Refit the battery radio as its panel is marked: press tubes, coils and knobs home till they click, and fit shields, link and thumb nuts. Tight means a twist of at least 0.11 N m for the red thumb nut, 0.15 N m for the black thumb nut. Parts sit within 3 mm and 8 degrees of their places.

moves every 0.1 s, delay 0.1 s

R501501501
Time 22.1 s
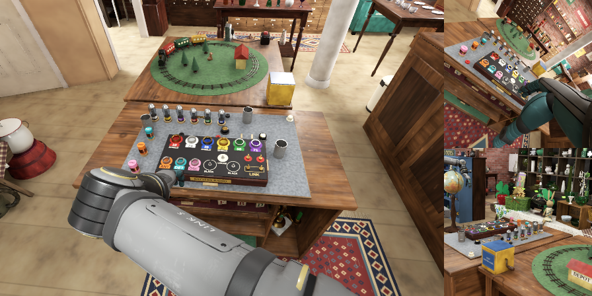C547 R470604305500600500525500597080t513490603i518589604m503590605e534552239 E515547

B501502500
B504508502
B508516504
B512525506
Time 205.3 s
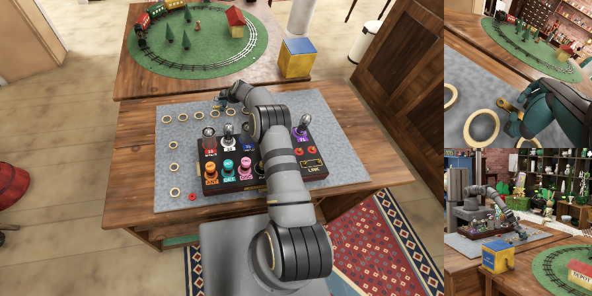C556 R496679423471596497490500600012t515522590i515557591m505537562e526601330 E491556

R499503498500499500500
R498506497500498500500
R499508498
R500508499
R500507500
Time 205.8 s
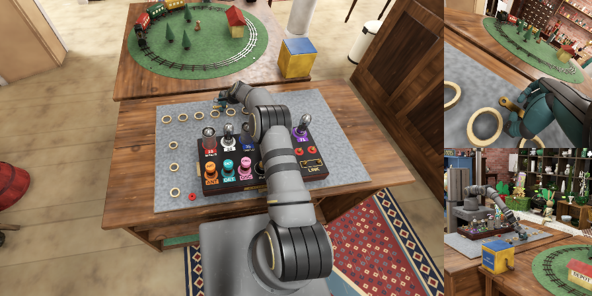C556 R495680423471596497488500599012t515522590i515557591m505537562e526602330 E491556

hold
Rt500500501
Rt499500501
Rt500504501i500496501
hold
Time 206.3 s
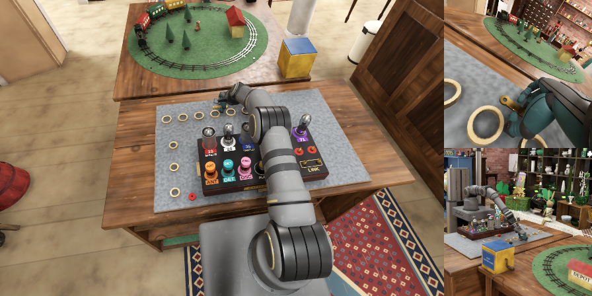C556 R495681423471596497488500599012t515522590i515557591m505537562e526602330 E491556

Rt500505500i500495500
Ri501495500
Ri501495500
Ri501495500
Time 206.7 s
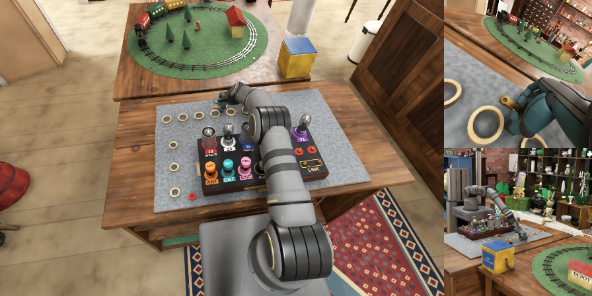C556 R495681423471596497488500599006t515525590i515551592m505537562e526602330 E491556

Rt499503500i500495500
Rt500501500i499500500
Ri500498499m500500499
Rt500502499i501497498m500500497
hold
Rt500504499i501496498m500500497
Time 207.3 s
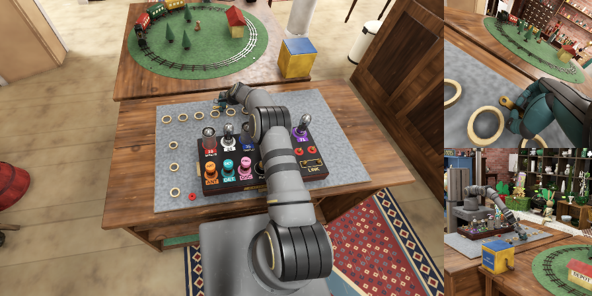C556 R495681423471596497488500599004t515526590i516549591m505537561e526602330 E491556

Rm500500497
hold
hold
R501500500t500503499m500500497
R501496500
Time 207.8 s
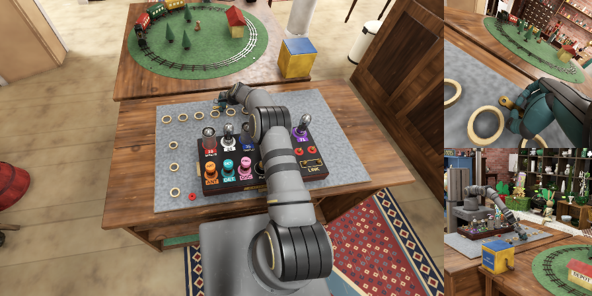C556 R495681423471596497488500599004t515526590i516549591m505537557e526602330 E491556

R501492500
R501487500t500502499i500497499
R502476499m500500501
R504463496i500498499
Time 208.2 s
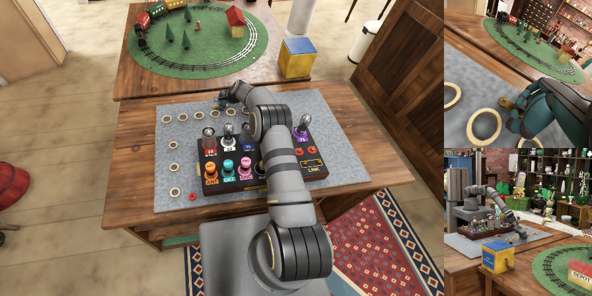C556 R496677422471596497488500599004t515526590i515548592m505537555e526599329 E491556

R510451490m500500502
R518445482
R527447474500499500500
R534452467
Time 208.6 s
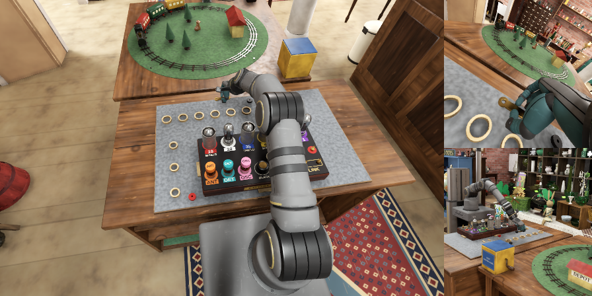C556 R500660418471596497488499599004t515526590i515549592m505537557e530583324 E491556

R539460461
R543467457t500503499i501496499
R546475454499499500500
R548480452t500504499m500500499
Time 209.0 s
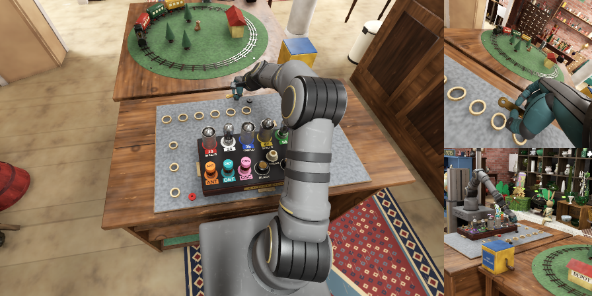C556 R513648405471596497488499599004t515526590i516548592m505537557e539567312 E491556

R549484452t500505499i500495498m500500498e522469459
R549486451e517472458
R549487451e512476458
R549487451e508479459
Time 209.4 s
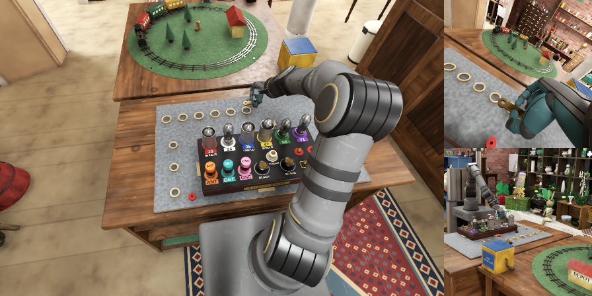C556 R529643389471596497487499599004t515526591i515548592m505537555e546558299 E491556

R549487452499499500500
R549487452
R549487452
R549488452500499500500
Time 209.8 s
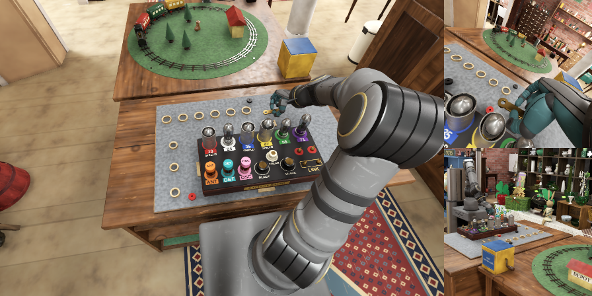C556 R545638373471596496487500599004t515526591i515548592m505537555e547552287 E491556

R549488452
R550490452500499501500
R550494451
R549502452499499501500
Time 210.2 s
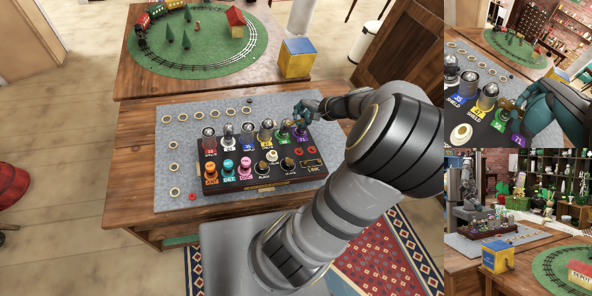C556 R561634358471596497486499599004t515526591i515548592m505537555e545550279 E491556

R545517456499499500500
R539533462
R528549473t501504498i501496498
R517559484
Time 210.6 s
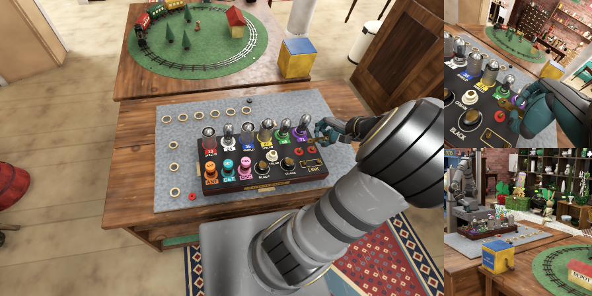C556 R574642345470595496485499599004t515526591i515548592m505537555e550551279 E491556

R507559493
R503551498t500505497
R500533500
R500517500
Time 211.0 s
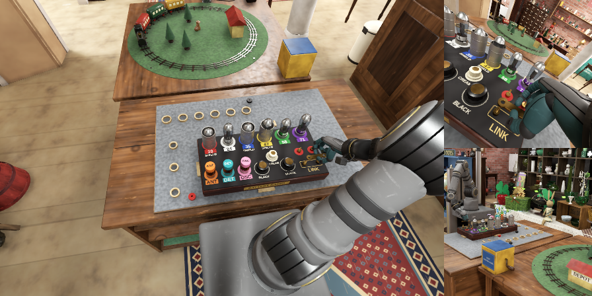C556 R576659343470595496485500599004t515526591i516548593m505537555e561556284 E491556

Rt500504498
Rt500503499i500497498
Rm500500501
Rm500500502
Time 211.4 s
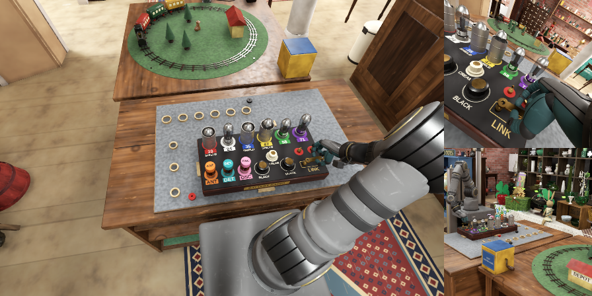C556 R576660342471595496485500599004t515526591i515548592m505537555e561557284 E491556

hold
hold
R499502501
hold
hold
R499501501
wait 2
R499504502500498500500
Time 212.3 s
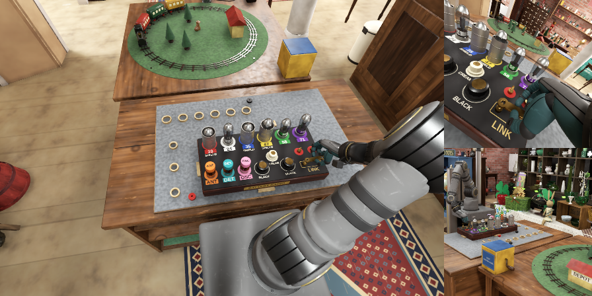C556 R576660343471595496485500599004t515526591i515548592m505537557e561557284 E491556

R499506504500497500500
R499509504
R499511502
R500512501
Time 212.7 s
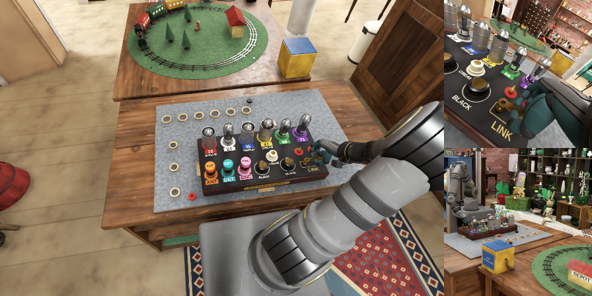C556 R575662343471595495483500598004t514526591i515548592m505537557e563558285 E491556

R500512500
R500511501
R500510501
hold
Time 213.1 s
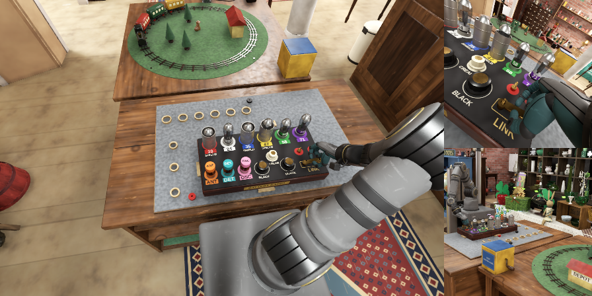C556 R575665344471595495483500598004t515526591i515548592m505537557e565560286 E491556

hold
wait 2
Rt500502499i500499499
R500501500t500501500i500499500
R500500500t500499500i500501500
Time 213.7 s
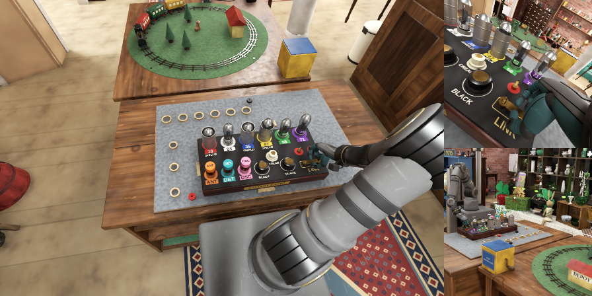C556 R575666344471595495483500598004t515526591i515548592m505537557e566560287 E491556

Rt500498500i500502500
R500500501t500497500i500503500
R500497501t500493501i499509500m500500502
R500485501t500496500m500500504
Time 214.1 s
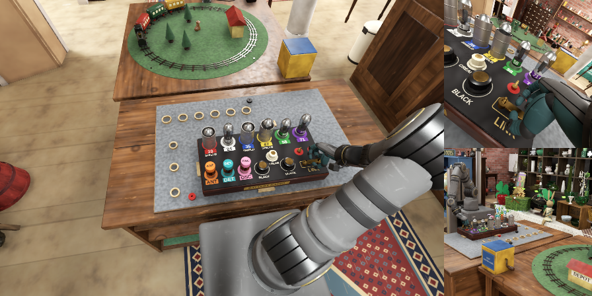C556 R575665344471595495483500598009t515522591i515552592m505537557e565560286 E491556

R500474500t500498499m500500504
R499476500t500501499m500500503
R499486500m500500502
hold
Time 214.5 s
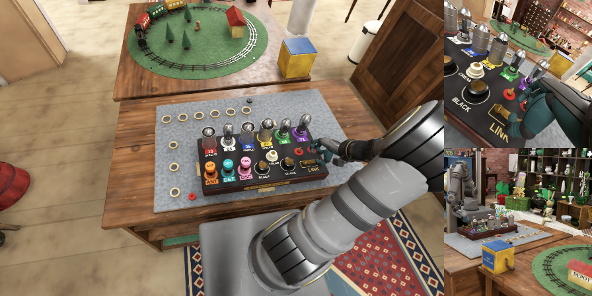C556 R575658344471596495483500598013t514521590i514558592m505537561e561556284 E491556

Rm500500501
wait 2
Rt500499501i500501501m500500501
Rt500495507i499508508m499501510
Rt500484513i500519513m499510528
Rt501473512i502525510m498535539
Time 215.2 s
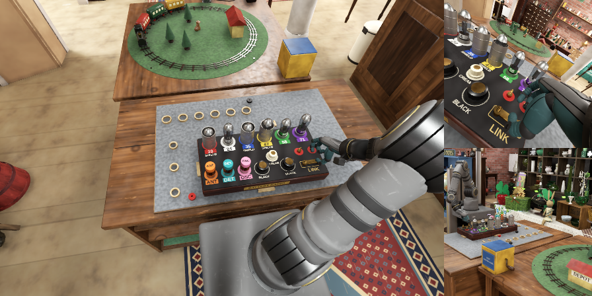C556 R575658343471595495483500598019t515518595i514563598m505536568e560556284 E491556

Rt499475506i503519504m499546532
Rt498483500i502512500m499541515
Ri502506499m500524502
Rm500511499
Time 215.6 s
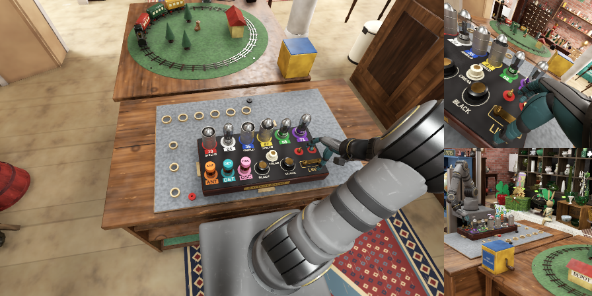C556 R575658343471595495483500598080t513491604i516588604m503582606e560556284 E491556

hold
R499494501500497500500t500505501i501494501m500494500
R498481502500490499500t500511501i501489501m500488500
R494468504501484498500t500513501i500489500m500488500
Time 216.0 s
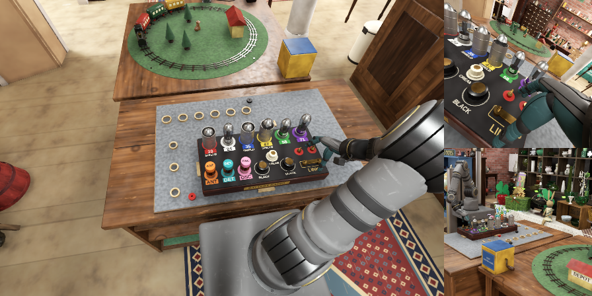C556 R575657344471596495481500598080t513492604i518584606m503585605e559556284 E491556

R488461506501479497500t500513500i500493499m500488500
R481460508501478497500t500512500i500493499m500488500
R474463511501477497500t500512500i500489500m500489500
R468469514501477497500t500504500i500497500m500499500
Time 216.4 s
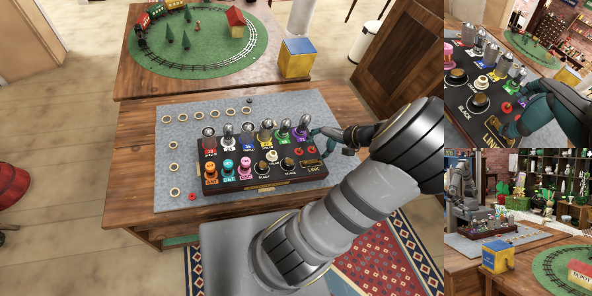C556 R571644345476597490460500592050t513508605i518572605m503570605e553553282 E491556

R462476517501476497500t500507500i500496500m500499500
R458482518502476497500t500502500i500497500m500497500
R456488519502476498500t500501500i500497500m500498500
R455493519503477498500t500505499i500495499m500496499
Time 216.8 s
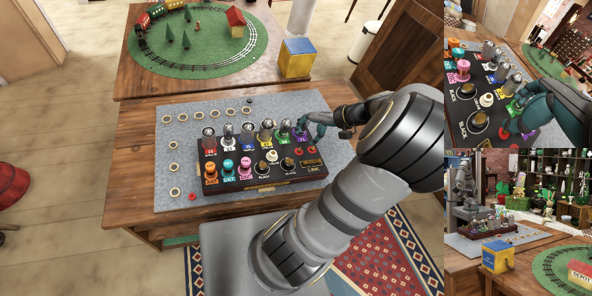C556 R559636350483598486437500578039t513514605i518566605m503566605e549552283 E491556

R455497519502477498500t500501500i500499500m500499500
R454499520503477498500t500505500i500497500m500498500
R454501519503477498500t500498500i500500501m500500501
R455502519503477499500
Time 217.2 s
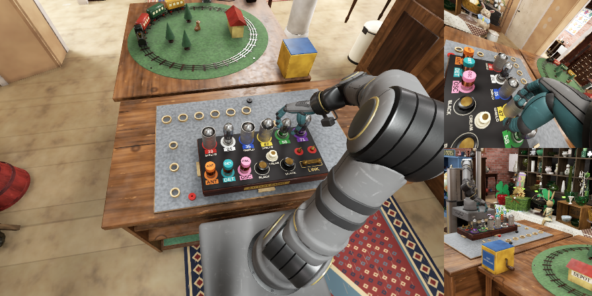C556 R545634357489598485419500558034t513517604i518563605m503564605e548553287 E491556

R455503519503477499500i500501500
R455503520503477499500m500500499
R455503520503477499500
R454503519504477499500
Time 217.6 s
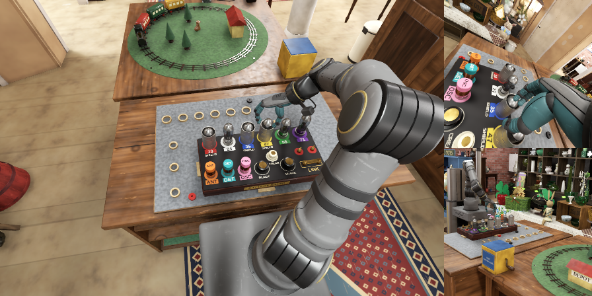C556 R530635363495599486406500535037t513514604i518564606m503564605e548556295 E491556

R455503518504477500500
R454503518504477500500
R455503519503477500500
R455504519503477500500
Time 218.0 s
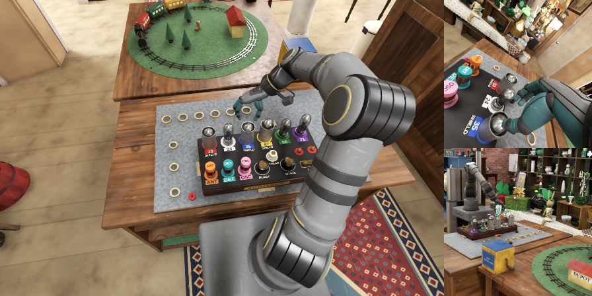C556 R515635369499599489400500509037t513514604i518564605m503564605e546561304 E491556

R455506519504477500500
R456509518504477501500
R457512518504477501500
R459517517503477501500
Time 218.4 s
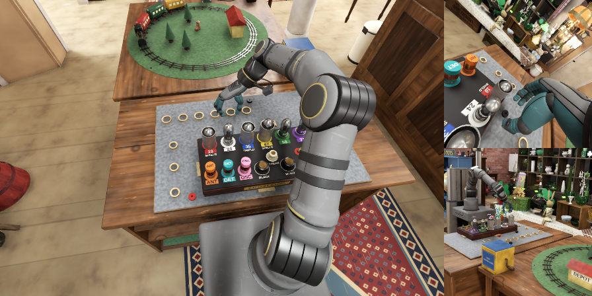C556 R501637375501600493402500482037t513514604i518564605m503564605e541570315 E491556

R461523516503477501500
R466530514504477501500
R472537511504477502500
R480543508503478502500
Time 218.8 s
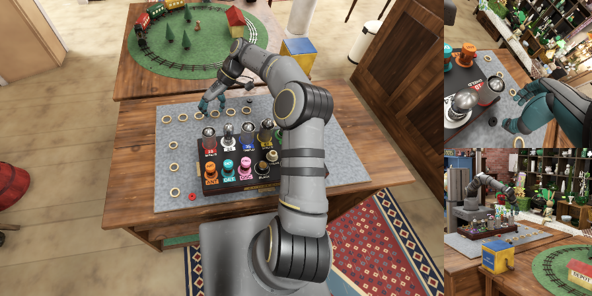C556 R488644380502600497410500457037t513514604i518564605m503564605e533584325 E491556

R488550505503480502500
R494552502502485501500
R498551501
R500541500
